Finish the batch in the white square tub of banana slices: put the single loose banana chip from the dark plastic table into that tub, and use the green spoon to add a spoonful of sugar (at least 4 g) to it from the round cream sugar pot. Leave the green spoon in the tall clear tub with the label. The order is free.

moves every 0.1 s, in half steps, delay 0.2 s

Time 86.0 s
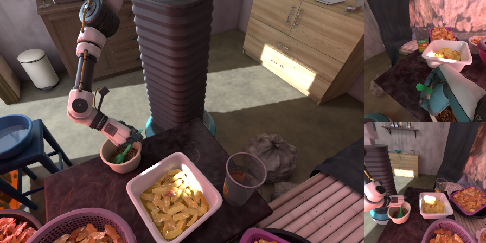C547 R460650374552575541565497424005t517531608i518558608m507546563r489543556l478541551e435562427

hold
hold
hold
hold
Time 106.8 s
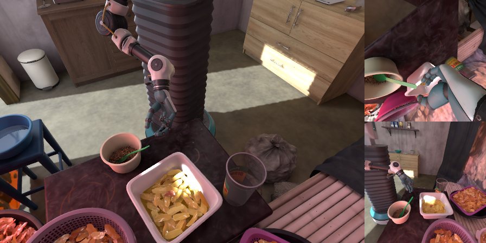C547 R476635367455530416567574491032t515523624i523570626m506570625r490540566l478539560e431582463

R505514512501496516500
R504506506501498510500
R502502504
hold
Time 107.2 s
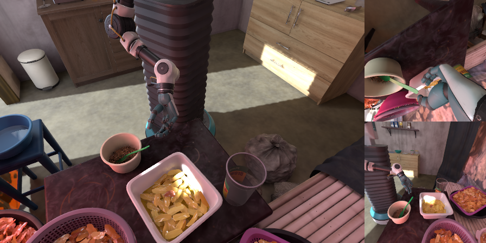C547 R476639369453524415556582493032t515523624i523570626m506570625r490540566l478539560e438586467

hold
hold
hold
hold
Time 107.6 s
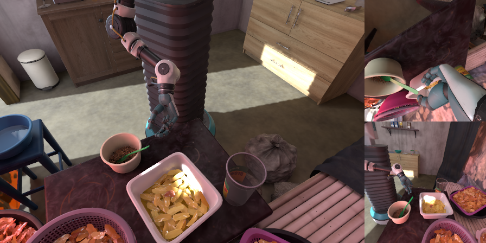C547 R476639369453524415555583493032t515523624i523570626m506570625r490540566l478539560e439586468

hold
hold
hold
hold
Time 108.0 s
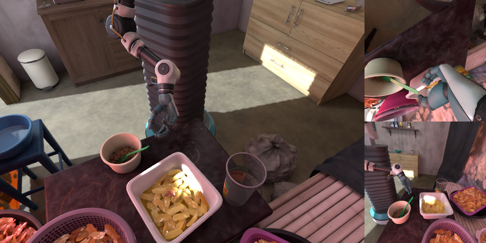C547 R476639369453524415555583493032t515523624i523570626m506570625r490540566l478539560e439586468

hold
hold
hold
hold
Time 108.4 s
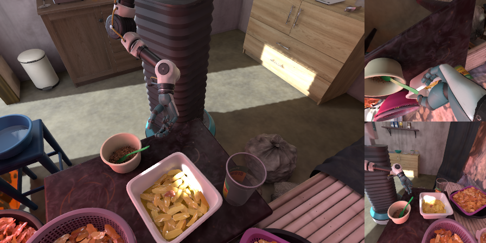C547 R476639369453524415555583493032t515523624i523570626m506570625r490540566l478539560e439586468

hold
hold
hold
hold
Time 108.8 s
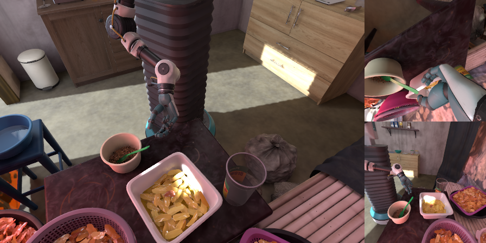C547 R476639369453524415555583493032t515523624i523570626m506570625r490540566l478539560e439586468

hold
hold
hold
hold
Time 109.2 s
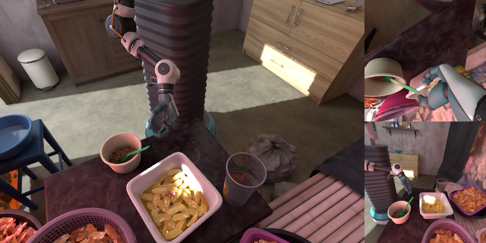C547 R476639369453524415555583493032t515523624i523570626m506570625r490540566l478539560e439586468

hold
hold
hold
hold
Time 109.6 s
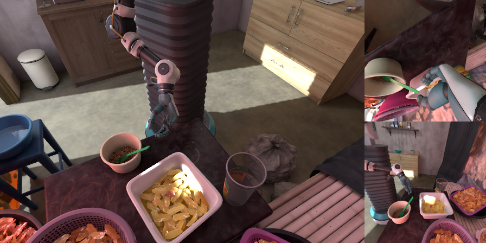C547 R476639369453524415555583493032t515523624i523570626m506570625r490540566l478539560e439586468

hold
hold
hold
hold
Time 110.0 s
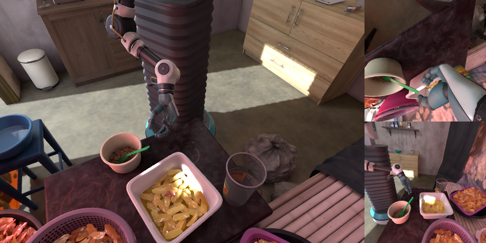C547 R476639369453524415555583493032t515523624i523570626m506570625r490540566l478539560e439586468

hold
hold
hold
hold
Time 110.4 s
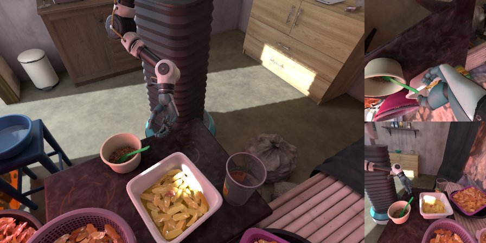C547 R476639369453524415555583493032t515523624i523570626m506570625r490540566l478539560e439586468

hold
hold
hold
hold
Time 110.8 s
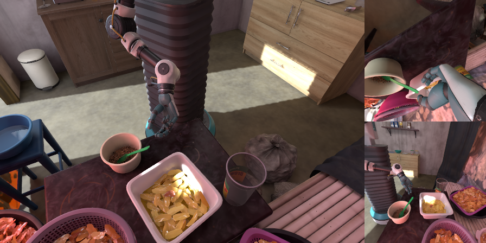C547 R476639369453524415555583493032t515523624i523570626m506570625r490540566l478539560e439586468

hold
hold
hold
hold
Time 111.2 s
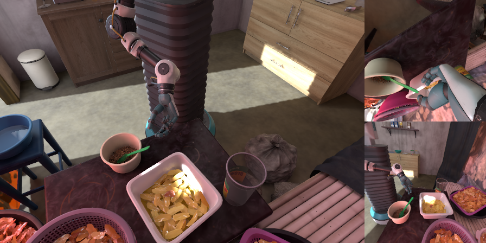C547 R476639369453524415555583493032t515523624i523570626m506570625r490540566l478539560e439586468

hold
R499504492490508499500
R499512482480514499500
R500520476474518500500
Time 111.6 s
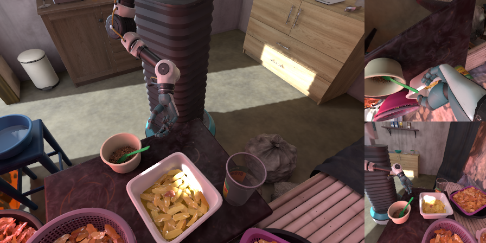C547 R476639369453524415555583492032t515523624i523570626m506570625r490540566l478539560e439586468

R500522476472520500500
R500522474470520500500
R498520474470520500500
R494516472474516500500
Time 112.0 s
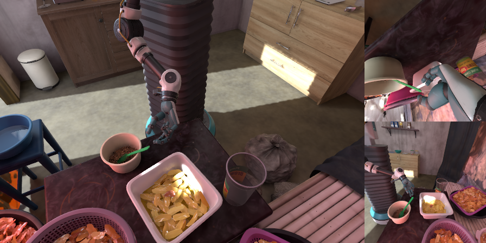C547 R475643365441509419553579470032t515523624i523570626m506570625r490540566l478539560e446589467

R490510475482512499500
R486504475490506501500
R485500479
R483496481498500500500
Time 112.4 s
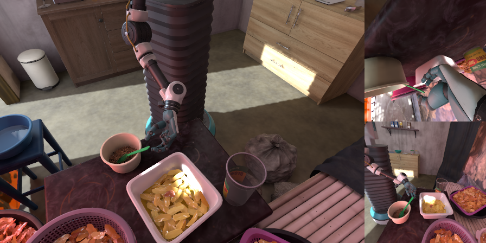C547 R473646359433496426549573452032t515523624i523570626m506570625r490540566l478539560e455590462

R485496485
R491496491
hold
R500496500
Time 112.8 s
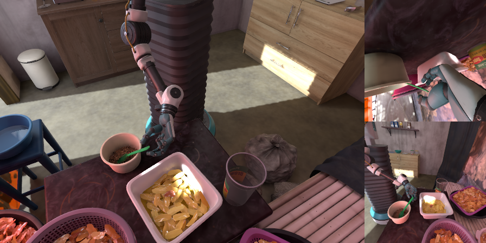C547 R470646355433495426549572451032t515523624i523570626m506570625r490540566l478539560e455589458

hold
hold
hold
hold
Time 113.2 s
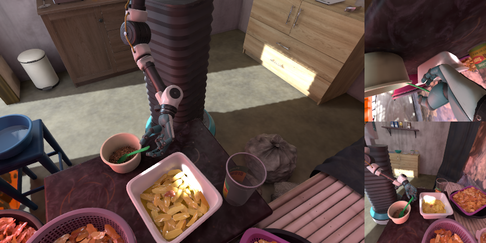C547 R470646355433495426549572451032t515523624i523570626m506570625r490540566l478539560e455589458

R502496502508496499500t500502500i500497500m500497500
R504496502516490501500t500505500i500494500m500495500
R504496502520488501500m500495500
R502496502518488501500t500504500i500494500m500494500
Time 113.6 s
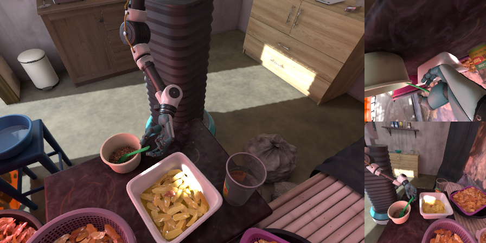C547 R470646355434498425550574455029t515524624i523569626m506569626r490540566l478539560e454589458

R502496502512492499500t500504500i500494500m500494500
Ri500494500m500494500
Rt500504500i500494500m500494500
Rt500504500i500494500m500494500
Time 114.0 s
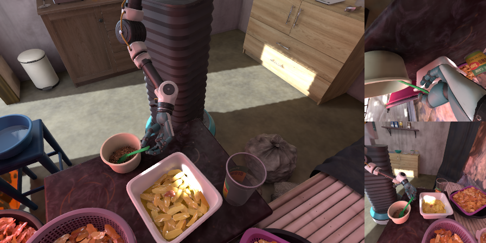C547 R470646355440506420552578467016t515530624i524561626m506561626r490540566l478539560e450588459

Rt500504500i500494500m500494500
Rt499504500i500494499m500494499
Rt499504500
Rt500504500m500497500
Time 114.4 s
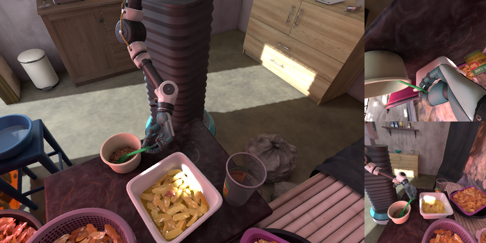C547 R470646355440506420552578467005t516534624i524554626m506554626r490540566l478539560e450588459

Rt500501500m500499500
Rt501511496i499495498m499495497r500500498l501500498
Rt502521491i497490496m499490494r500500497l501500497
Rt503527487i496487494m499488492
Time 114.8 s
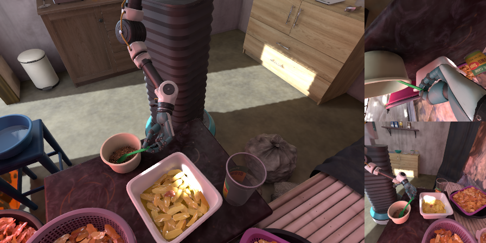C547 R470646355440506420552578466000t515536625i524551625m507551626r490540566l478539560e450588459

Rt503525488r500500497l501500497
Ri497486494m499487493r500500497
Rl501500497
Rt504525489r500500497
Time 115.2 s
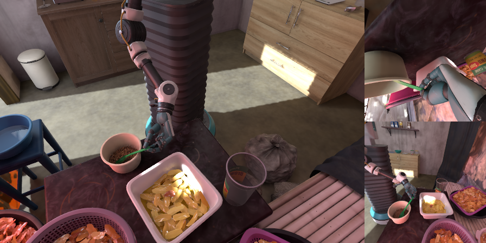C547 R470646355440506420552578466000t514539623i522551625m502550624r490540562l479539556e450588459

Ri494489495l500500498
hold
Ri494490495r500501498l500501498
hold
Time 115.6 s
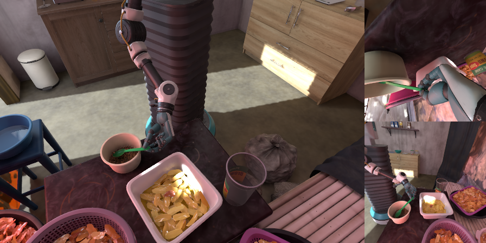C547 R470646355440506420552578466000t515538624i526548625m508550625r490540559l479539554e450588459

hold
Ri496488494r500501498l500501499
hold
hold
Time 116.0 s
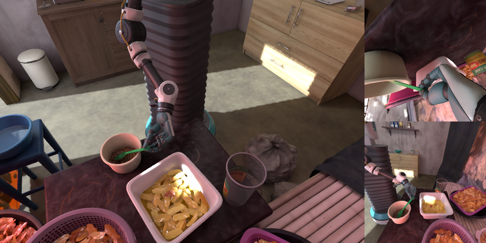C547 R470646355440506420552578466000t516538623i524549625m508550625r490541558l479540552e450588459

Rr499502499l500501499
hold
hold
hold
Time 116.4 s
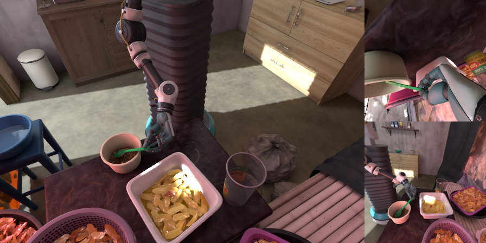C547 R470646355440506420552578466000t516538624i527548624m508550625r490542556l478541551e450588459

hold
hold
Rt504526488
R500490502502498498500
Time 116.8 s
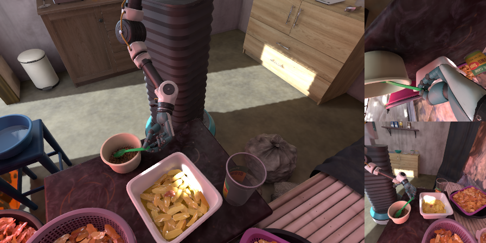C547 R470646355440506420552578466000t516538624i527548624m508550625r490543556l478542551e450588459

R500474506508492493500
R501458508515488487500
R503448510519484481500
R503446510520482475500
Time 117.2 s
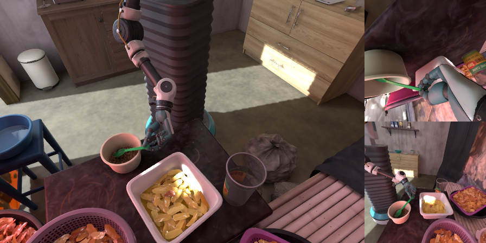C547 R470643356443511419556578471000t516538624i527548624m508550625r490543556l478542551e447588460

R498452506520482473500
R494456500520486469500
R490464497520488467500
R490468495518490467500
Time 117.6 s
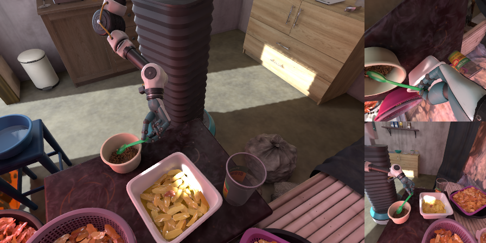C547 R470635357457531415571569489000t516538624i527548624m508550625r490543556l478542551e430579457

R488470493518490467500
R488470493516492467500
R490472493514492471500
R494480496513494479500t505526488i493488494m496487491
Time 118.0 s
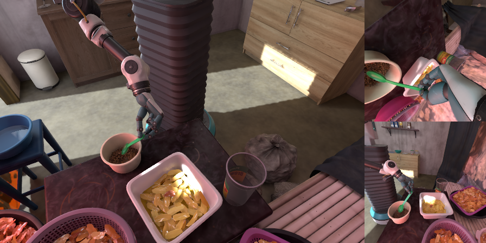C547 R468629356473550418586551503000t516538624i527548624m508550625r490543556l478542551e414561447

R498488500507496490500
hold
hold
hold
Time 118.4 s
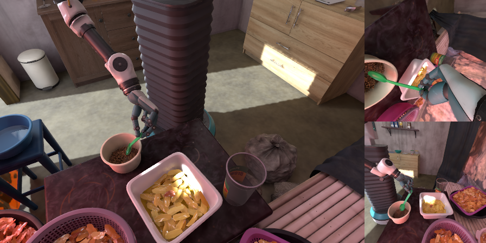C547 R468627355483559421592539509000t516538624i526548624m508550624r490543556l478542551e409544437

hold
hold
hold
R500496502
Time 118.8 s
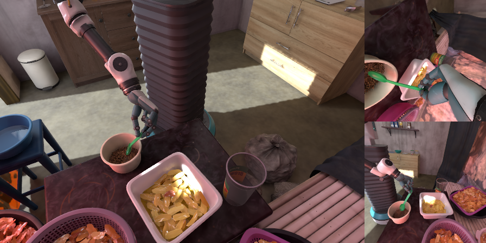C547 R468627355483559421592539509000t516538624i526548624m508550624r490543556l478542551e409544437

hold
hold
hold
R504504500492504497500
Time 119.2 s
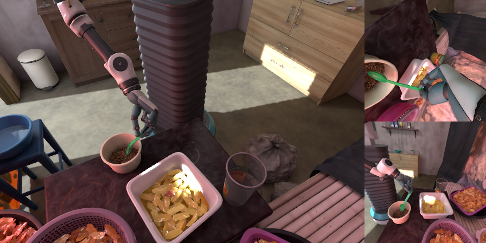C547 R467627355482559421591539509000t516538624i526548624m508550624r490543556l478542551e409543437

R506512500484510495500
R506520502482512495500
R506522502484510497500
R502524502490506499500
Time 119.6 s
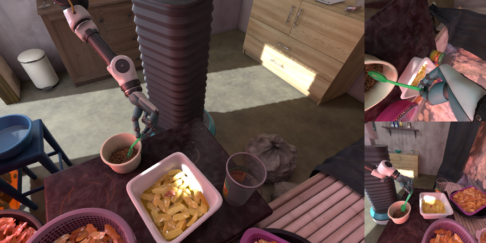C547 R468628355480554418593538502000t516538624i526548624m508550624r490543556l478542551e409550441

R500524500496504500500
R496520498498504500500
R496518498
R492516503500500504500t506527488i493487493m497487492
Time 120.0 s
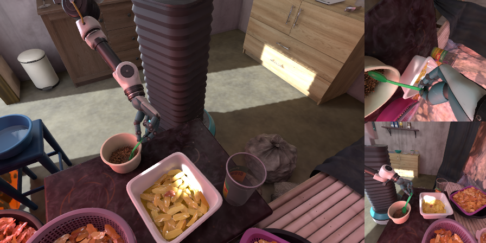C547 R468633355477549416593537496000t516538624i526548624m508550624r490543556l478542551e413561448

R490512505501498508500
R486510507499496512500
R484508507499494512500
R482508507499494512500t507526488i497487494m500486491
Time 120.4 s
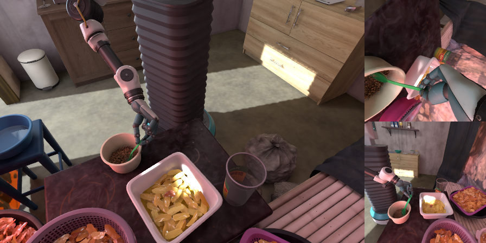C547 R465637355475548416592540496000t515538624i523549625m504550625r490543556l478542551e415564450

R482506507499494512500
R484506507499494512500
R486506507499494512500i499488494m498487492
R492504505
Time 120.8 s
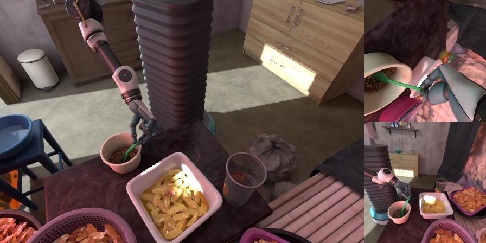C547 R462638356475545414588548499000t515538623i520549625m507550624r490543556l478542551e414563451

hold
hold
Rt506525489m499486492
hold
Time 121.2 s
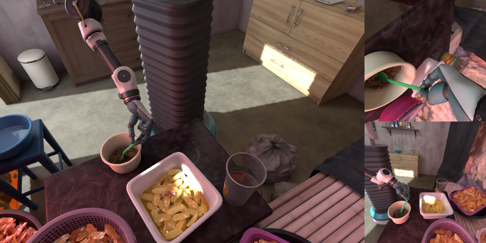C547 R460639357475543413586551501000t516539623i521550625m506550625r490543556l478542551e413563452

hold
hold
hold
Rt505525489
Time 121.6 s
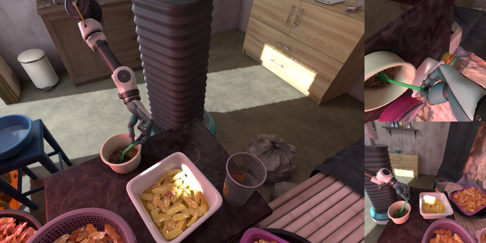C547 R460639357475543413586551501000t515539623i521550625m504550625r490543556l478542551e413563452

hold
hold
hold
hold
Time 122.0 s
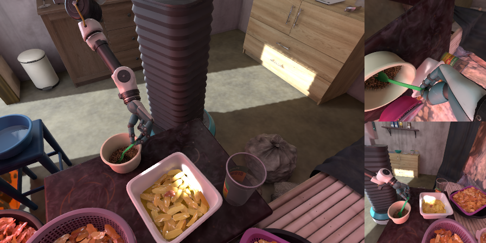C547 R460639357475543413586551501000t515539623i521550625m504550625r490543556l478542551e413563452

hold
Rt504524489m500485491
hold
hold
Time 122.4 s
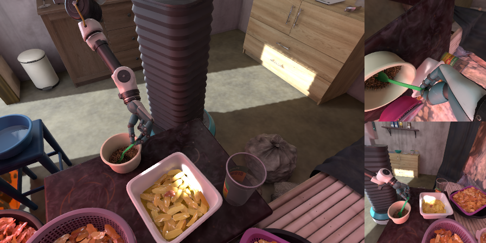C547 R460639357475543413586551501000t515539623i521550625m504550625r490543556l478542551e413563452

hold
hold
hold
hold
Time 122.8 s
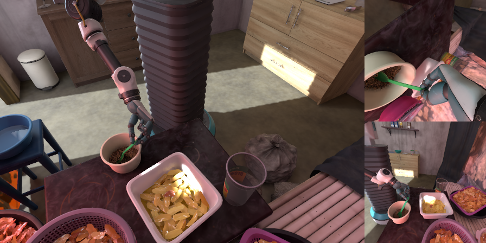C547 R460639357475543413586551501000t515539623i521550625m507550625r490543556l478542551e413563452

hold
hold
Rt503524490i499488495m498486491
hold
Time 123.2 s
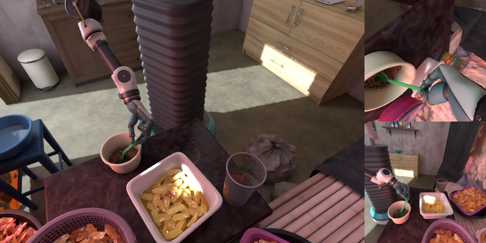C547 R460639357475543413586551501000t515539623i521550625m507550625r490543556l478542551e413563452

hold
hold
hold
hold
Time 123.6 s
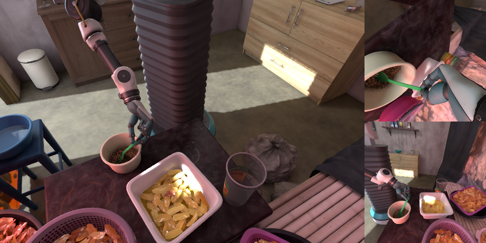C547 R460639357475543413586551501000t514539624i520550625m506550625r490543556l478542551e413563452

hold
Rt502524489m499485491
hold
hold
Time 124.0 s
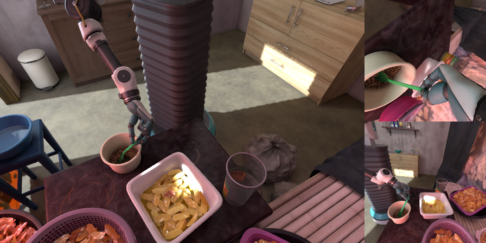C547 R460639357475543413586551501000t514539624i520550625m506550625r490543556l478542551e413563452

hold
hold
hold
hold
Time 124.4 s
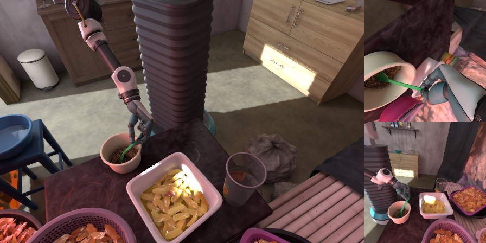C547 R460639357475543413586551501000t514539623i520550625m506550625r490543556l478542551e413563452

hold
hold
hold
Rt501524490
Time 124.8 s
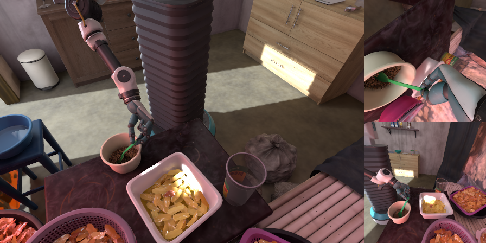C547 R460639357475543413586551501000t514539623i520550625m506550625r490543556l478542551e413563452

hold
hold
hold
hold
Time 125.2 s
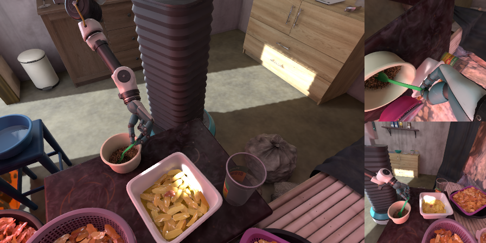C547 R460639357475543413586551501000t514539624i520550625m506550625r490543556l478542551e413563452

hold
hold
hold
hold
